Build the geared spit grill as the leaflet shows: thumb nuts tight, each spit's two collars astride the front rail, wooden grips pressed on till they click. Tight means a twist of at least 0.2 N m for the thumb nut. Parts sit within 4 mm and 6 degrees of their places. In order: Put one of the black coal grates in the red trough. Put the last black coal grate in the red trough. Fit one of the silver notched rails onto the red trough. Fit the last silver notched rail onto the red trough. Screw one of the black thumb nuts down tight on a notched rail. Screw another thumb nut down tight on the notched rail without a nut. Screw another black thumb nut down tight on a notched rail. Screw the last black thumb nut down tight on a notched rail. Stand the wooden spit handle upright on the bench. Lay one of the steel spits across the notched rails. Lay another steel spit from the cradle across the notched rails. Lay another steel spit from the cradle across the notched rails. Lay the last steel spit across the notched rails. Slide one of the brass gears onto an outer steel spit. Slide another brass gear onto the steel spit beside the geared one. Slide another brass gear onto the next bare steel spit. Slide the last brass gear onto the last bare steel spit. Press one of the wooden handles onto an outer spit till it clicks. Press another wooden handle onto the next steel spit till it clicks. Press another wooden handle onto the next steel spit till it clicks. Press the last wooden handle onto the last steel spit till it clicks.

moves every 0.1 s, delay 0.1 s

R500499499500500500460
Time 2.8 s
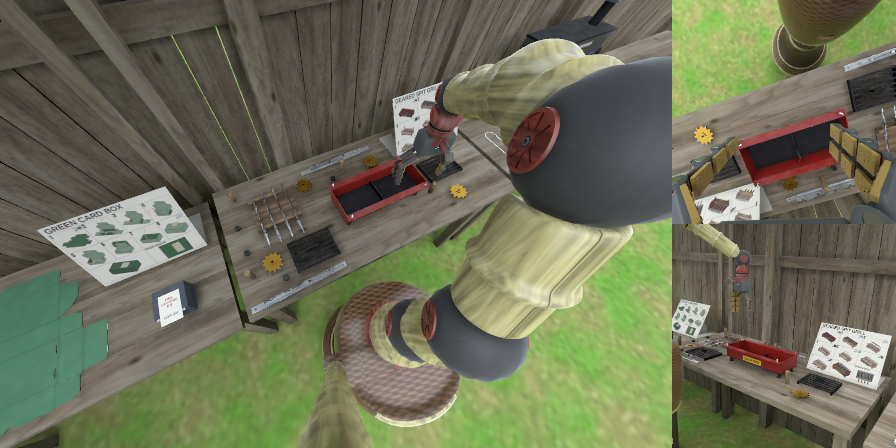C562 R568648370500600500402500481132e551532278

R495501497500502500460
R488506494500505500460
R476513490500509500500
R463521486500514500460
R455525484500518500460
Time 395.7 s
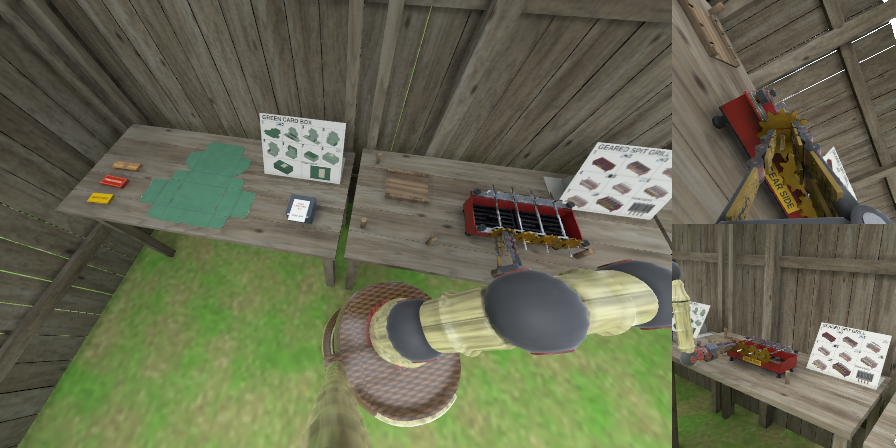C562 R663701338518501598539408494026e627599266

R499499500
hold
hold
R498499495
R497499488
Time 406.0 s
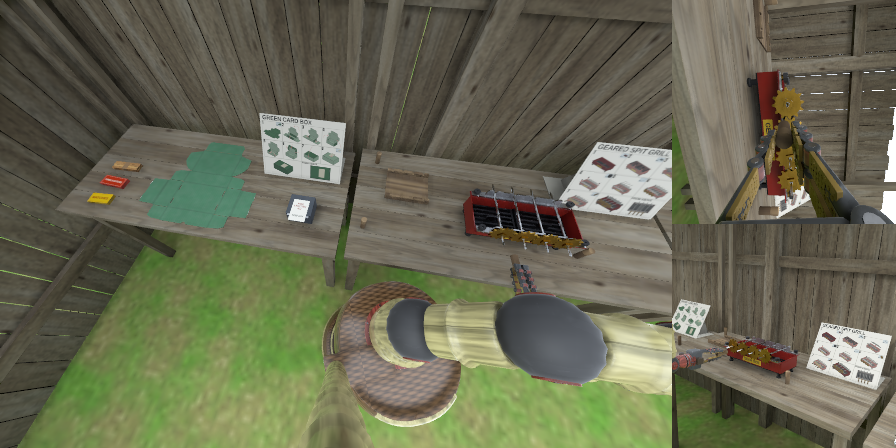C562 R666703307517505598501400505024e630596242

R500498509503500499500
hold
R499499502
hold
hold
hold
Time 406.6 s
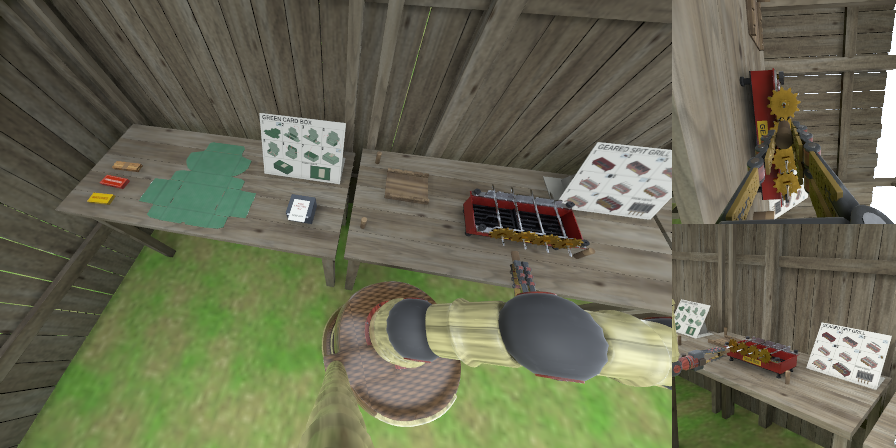C562 R667702310517500598500400500024e632600244

hold
R498499501
hold
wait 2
R489498503
R479497506500501500500
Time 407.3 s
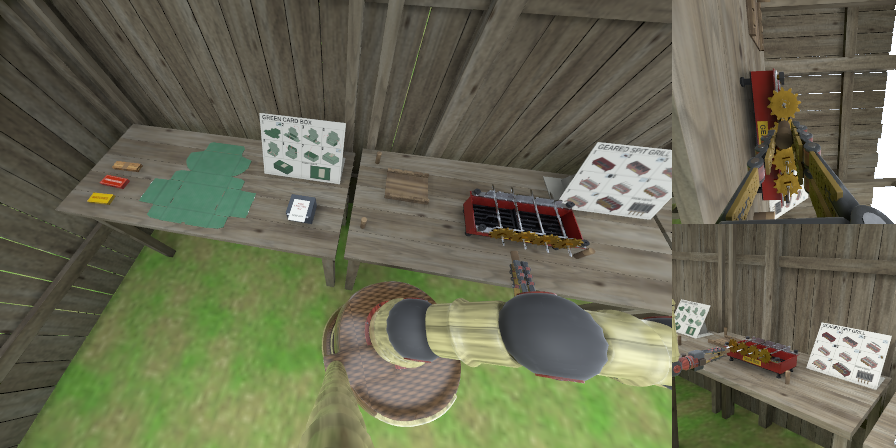C562 R667703310517500598500400500024e632600244

R475497507
R480497506
R490499508500500500500
R498499510
R501499511
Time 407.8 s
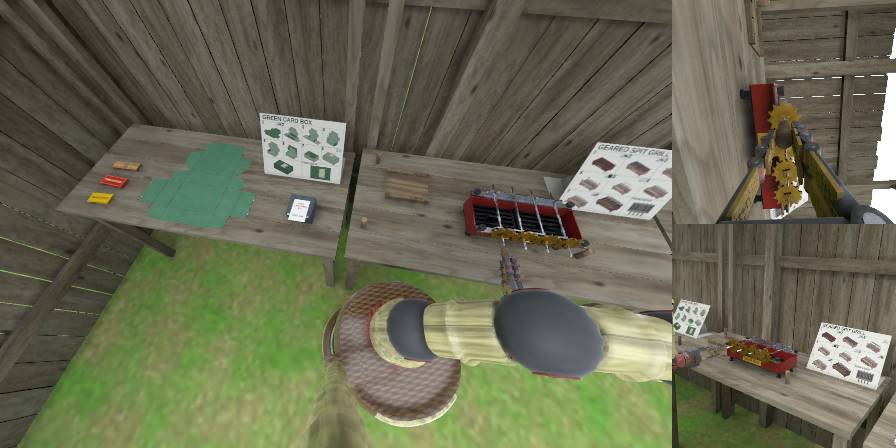C562 R659702314519500598500400500024e630598246

R501498510
R501498509
R500498508
R500498505
hold
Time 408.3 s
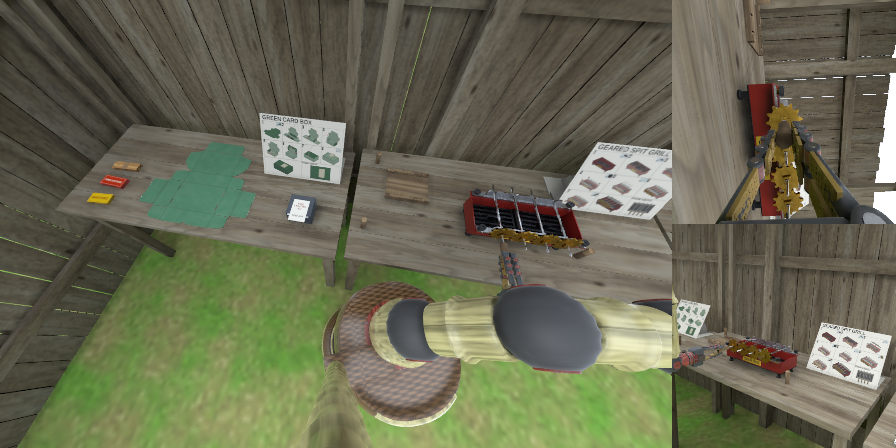C562 R659702318519501598500400500024e630599250

hold
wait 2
R500499507
R502499514
R502499517
R502498514
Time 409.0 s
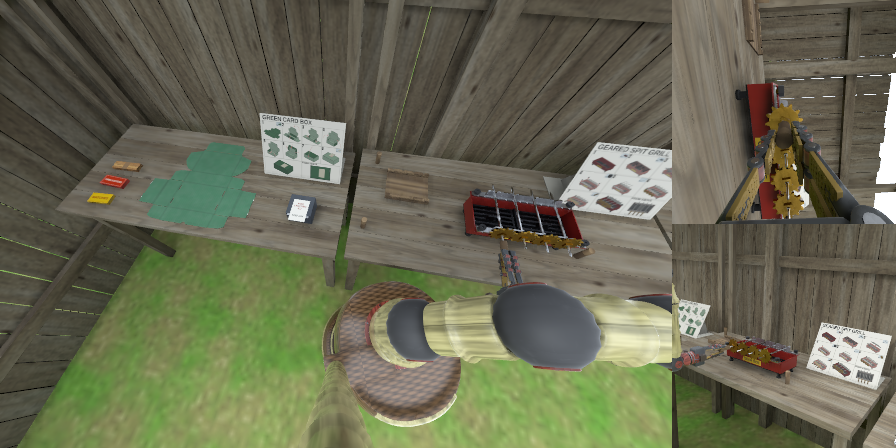C562 R660702321519500598500400500024e630599253

R500498510
R500498507
R500498506
R500499506
R500498507
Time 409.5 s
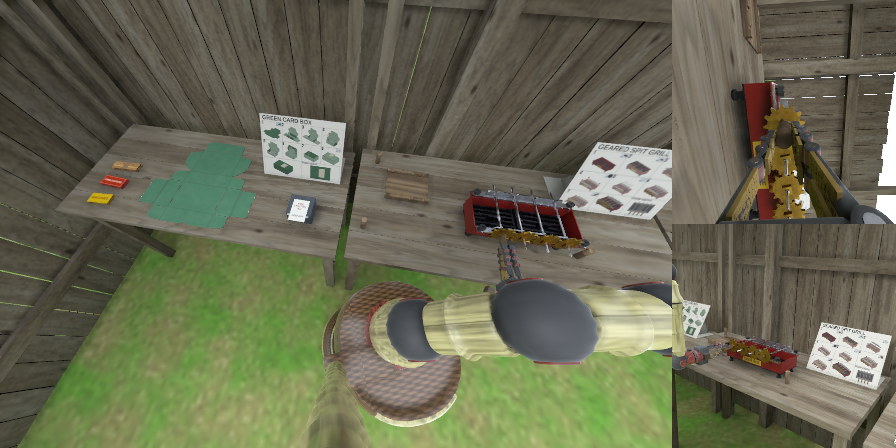C562 R660702326519501598500400501024e630598257

R500499509
hold
R500499509
Re488502504
hold
